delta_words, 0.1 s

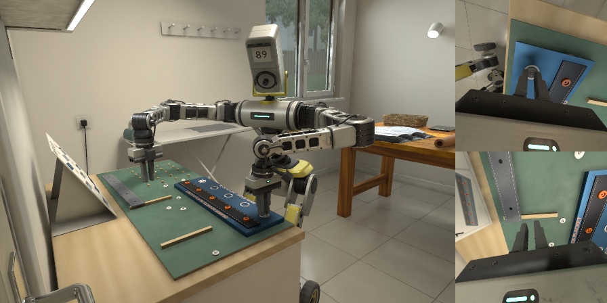R -304 337 968, 0 100 0, 72 0 69, 14. L 99 405 811, 0 100 1, -82 1 -57, 14. Base. Camera 1245, -1 25 97, 100 4 0

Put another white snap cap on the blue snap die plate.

R right 38 up 3 near 20 L right 0 tipaway 0 open 6 B500500500
